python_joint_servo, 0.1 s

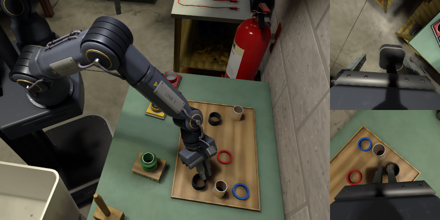R joints 37 44 -10 86 -67 26 -88, 430 -631 64, 9 -49 -87, -98 -19 0, 13. L joints -18 21 -5 107 -21 58 26, 416 158 243, 0 0 -100, 0 -100 0, 110. Torso joints 523. Base. Camera 168 -881 870, 25 54 -80, 90 -43 -1
right.servo_j([0.638, 0.763, -0.168, 1.494, -1.169, 0.456, -1.528])
right.gripper.move(0.013)
left.servo_j([-0.313, 0.369, -0.081, 1.876, -0.368, 1.014, 0.451])
left.gripper.move(0.110)
torso.move(0.523)
base.move(0.000, 0.000, 0.000)

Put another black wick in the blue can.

right.servo_j([0.632, 0.787, -0.186, 1.491, -1.188, 0.436, -1.497])
